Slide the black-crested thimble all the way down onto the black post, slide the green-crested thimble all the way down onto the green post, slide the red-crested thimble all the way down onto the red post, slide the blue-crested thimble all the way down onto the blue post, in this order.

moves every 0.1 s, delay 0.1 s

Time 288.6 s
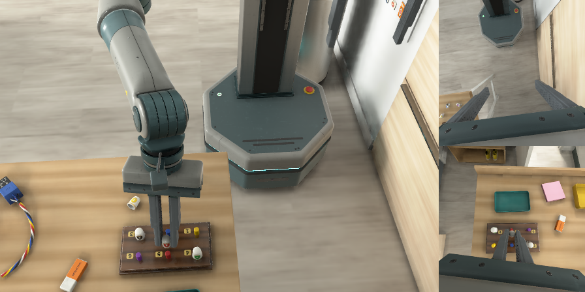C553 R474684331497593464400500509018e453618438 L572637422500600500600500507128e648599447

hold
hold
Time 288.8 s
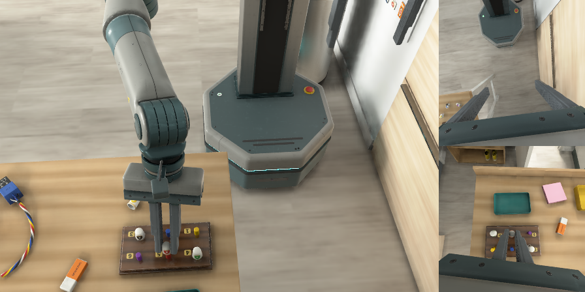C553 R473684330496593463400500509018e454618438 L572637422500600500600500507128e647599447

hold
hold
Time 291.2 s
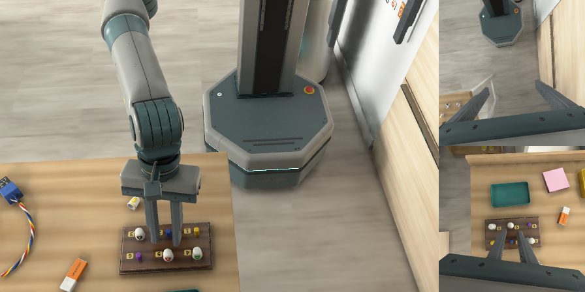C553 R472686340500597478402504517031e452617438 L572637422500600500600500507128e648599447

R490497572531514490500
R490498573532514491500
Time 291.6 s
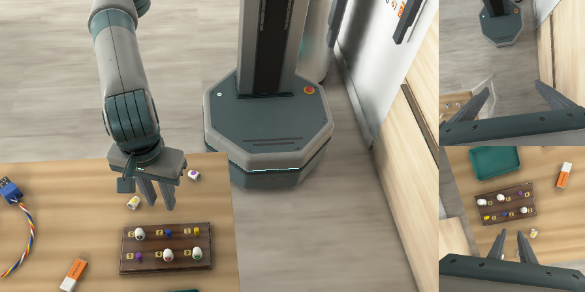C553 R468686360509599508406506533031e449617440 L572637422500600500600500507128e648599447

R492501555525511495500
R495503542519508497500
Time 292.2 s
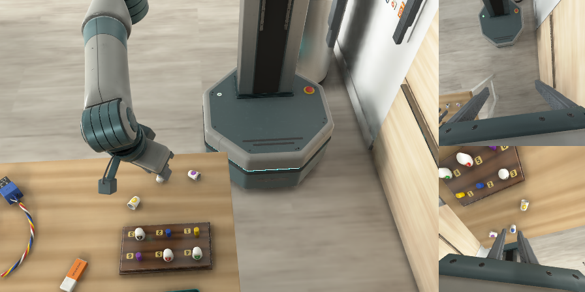C553 R466687376516594531410500544031e448621440 L572637422500600500600500507128e648599447

R501499503501500500500
hold
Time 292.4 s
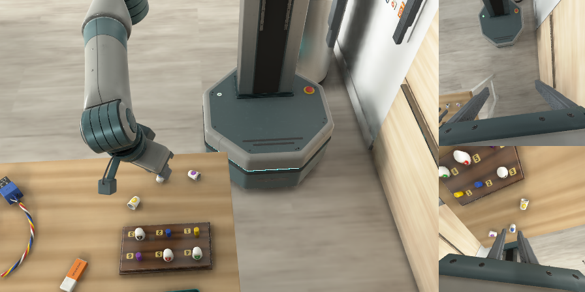C553 R466687376516593532410500545031e448621440 L572637422500600500600500507128e648599447

hold
hold
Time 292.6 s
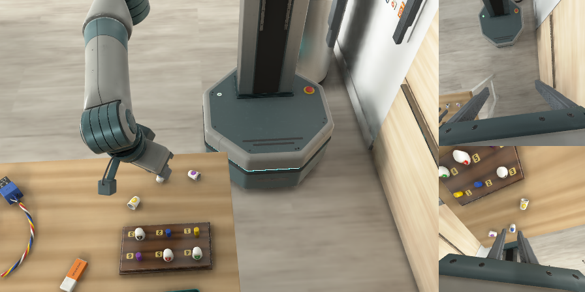C553 R466687376516593532410500544031e449621440 L572637422500600500600500507128e648599447

R501504503500499500500
R502510504e505503499
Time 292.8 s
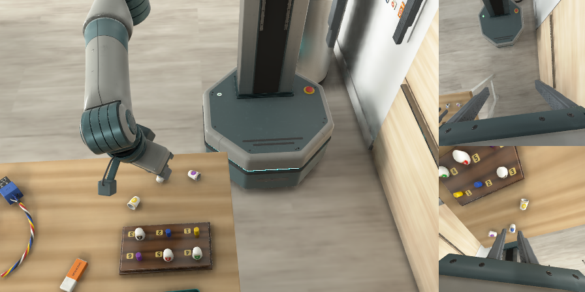C553 R466688376516593532410500544031e449621440 L572637422500600500600500507128e648599447

R502516504
R501519503
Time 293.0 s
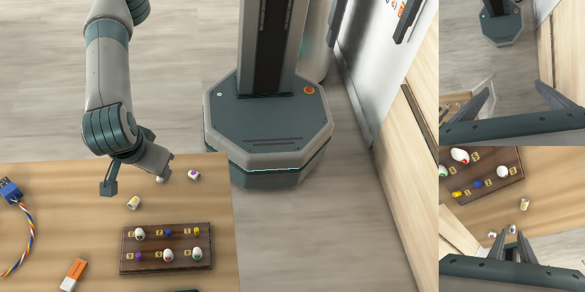C553 R466690377516593533410500544031e449622440 L572637422500600500600500507128e648599447

R501517502
R501514502
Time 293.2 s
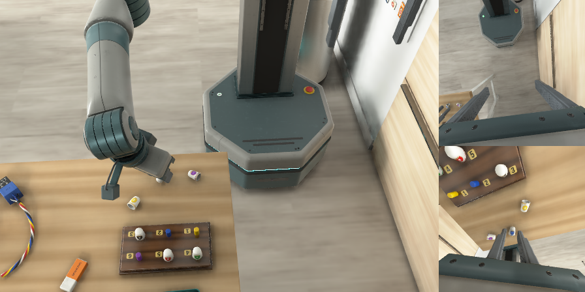C553 R466693377516593533410500544031e449623440 L572637422500600500600500507128e648599447

R501508502
hold
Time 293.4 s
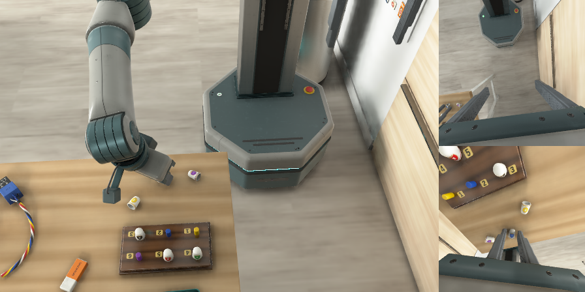C553 R466695377516593533410500544031e449624440 L572637422500600500600500507128e648599447

hold
R501499502500499500469
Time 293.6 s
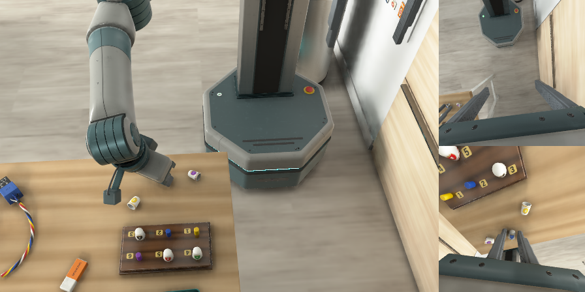C553 R466695377516593533410500544031e449624440 L572637422500600500600500507128e648599447

hold
R501499502
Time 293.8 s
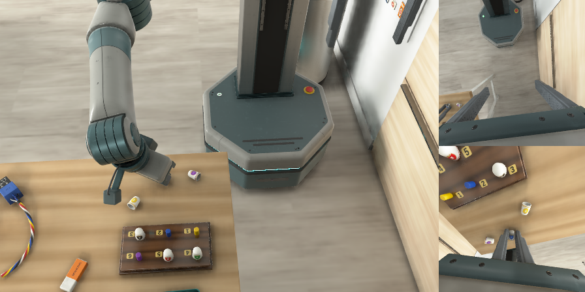C553 R466695377516593533410500543018e450624440 L572637422500600500600500507128e648599447

hold
hold
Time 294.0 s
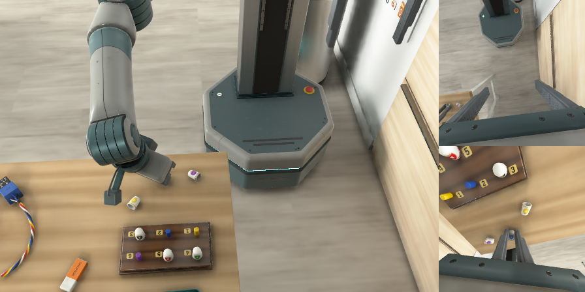C553 R466695377516593533410500543018e450624440 L572637422500600500600500507128e648599447

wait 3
R501498503
hold
hold
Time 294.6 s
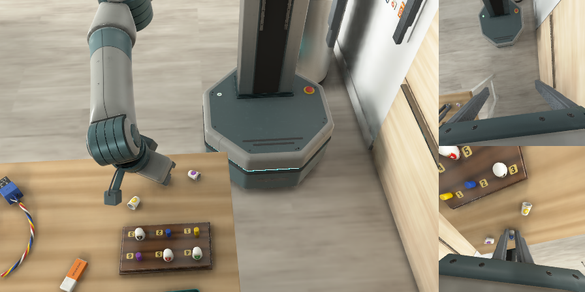C553 R466695377516593533410500543018e450624440 L572637422500600500600500507128e648599447

hold
hold
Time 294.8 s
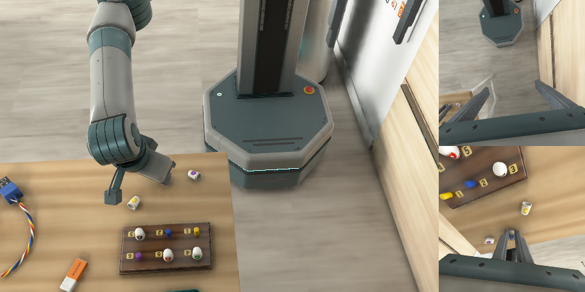C553 R466695377516593533410500543018e450624440 L572637422500600500600500507128e648599447

R501491501498500502500
R501483498496501504500
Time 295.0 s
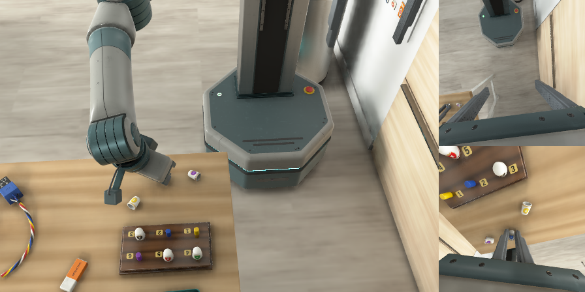C553 R466695377515593533410500543018e449624440 L572637422500600500600500507128e648599447

R502478492489501508500
R504476485482502512500
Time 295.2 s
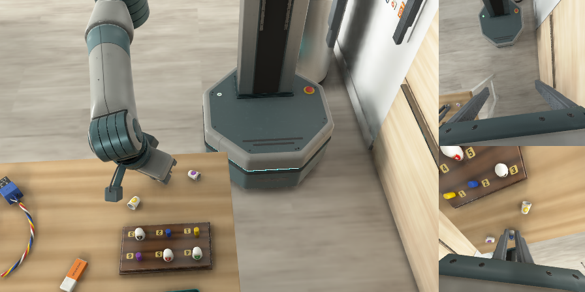C553 R466692376513595529410498543018e447622441 L572637422500600500600500507128e648599447

R505480479476502516500
R506482476472503518500
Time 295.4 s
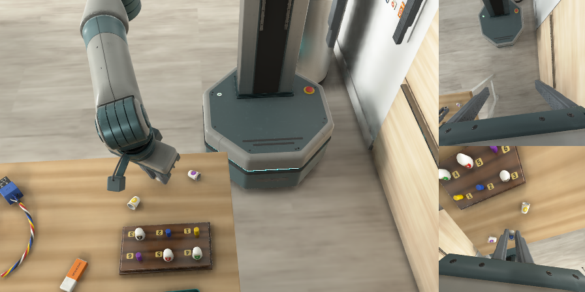C553 R466689373505598519411496544018e441619443 L572637422500600500600500507128e648599447

R507485474470503519500e480483510
R507488473469503519500e485486508
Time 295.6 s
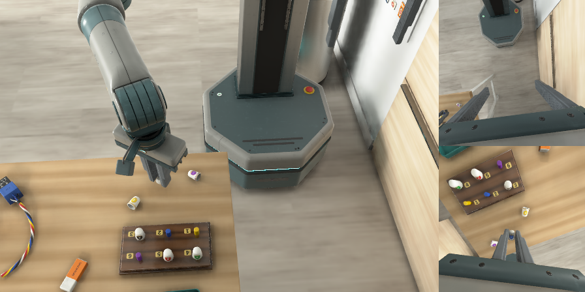C553 R467687369495600504412494547018e437617445 L572637422500600500600500507128e648599447

R507489472469502519500e491490505
R507491473469502518500
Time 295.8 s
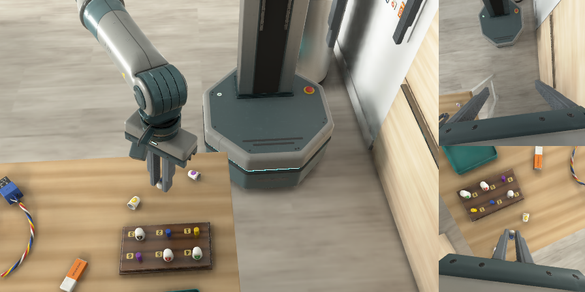C553 R468686364485598488413493549018e435615447 L572637422500600500600500507128e648599447

R507492472468502518500
R507493472468502518500
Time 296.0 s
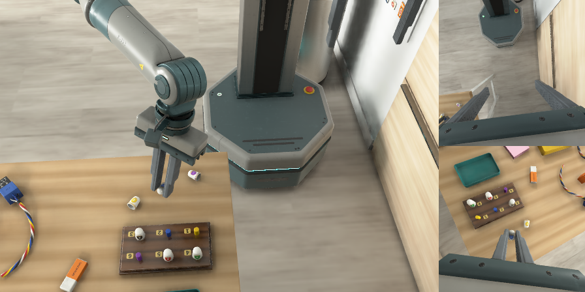C553 R469685360475593472415492551018e435614447 L572637422500600500600500507128e647599447

R507493472468502518500
R508494472468502518500
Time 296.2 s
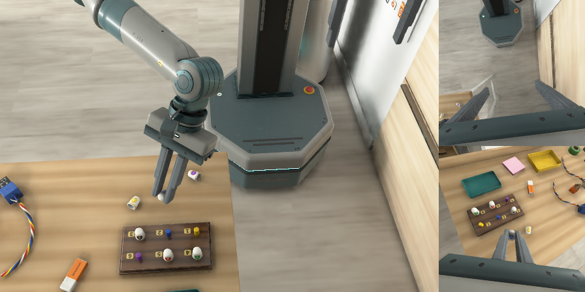C553 R469684356466584458416493554018e435615447 L572637422500600500600500507128e647599447

R508495472468502518500
R507495473468501518500
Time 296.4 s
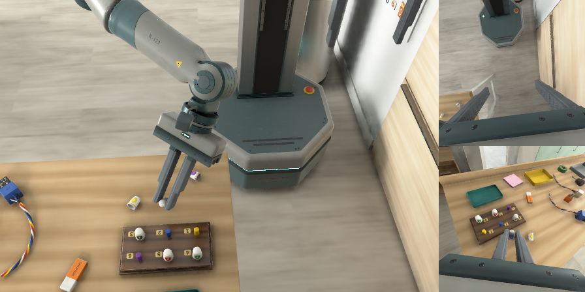C553 R470683351458573446417494556018e438617445 L572637422500600500600500507128e647599447

R507495474469501517500
R506496476471500516500
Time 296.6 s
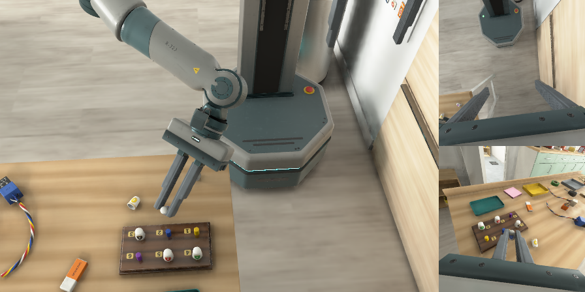C553 R471683347452559435418496557018e441620444 L572637422500600500600500507128e647599447

R506498481476500513500
R504499486481500510500
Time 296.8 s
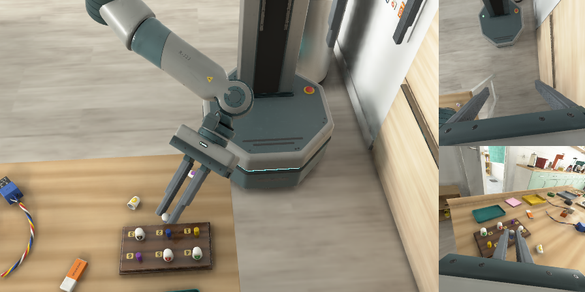C553 R472683343447545428419498558018e444624442 L572637422500600500600500507128e647599447

R504499492
hold
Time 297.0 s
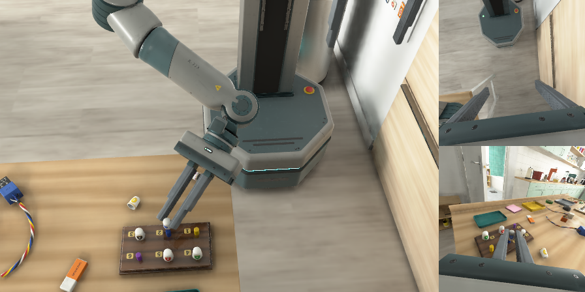C553 R473683341446537425419499558018e446626441 L572637422500600500600500507128e647599447

hold
hold
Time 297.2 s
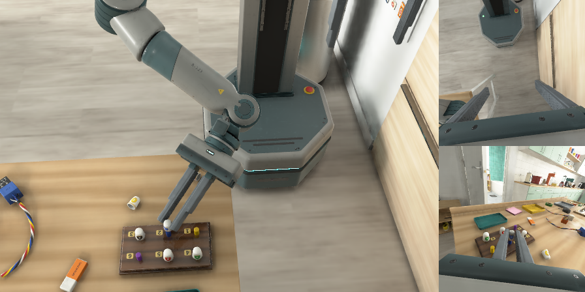C553 R473683341446535424419500558018e447627441 L572637422500600500600500507128e647599447

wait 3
R500499500
R499499500
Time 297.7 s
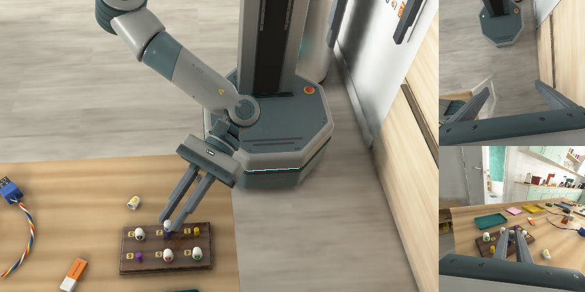C553 R473683341446535424419499558018e447627441 L572637422500600500600500507128e647599447

hold
hold
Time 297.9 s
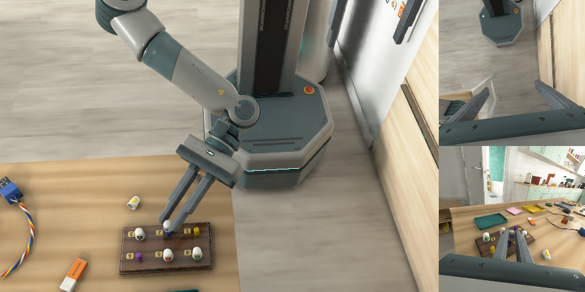C553 R473683341446535424419499558018e447627441 L572637422500600500600500507128e647599447

hold
hold
R500500500499500500500
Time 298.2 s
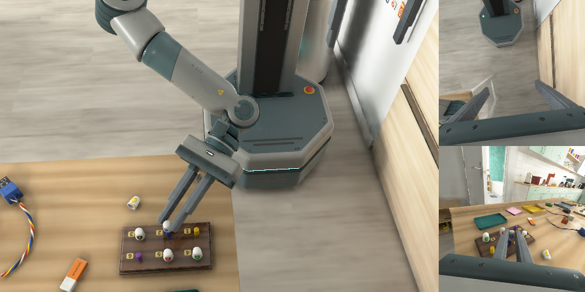C553 R472683341446535424419499558018e447627441 L572637422500600500600500507128e647599447

R499502499498500500500
R499505499
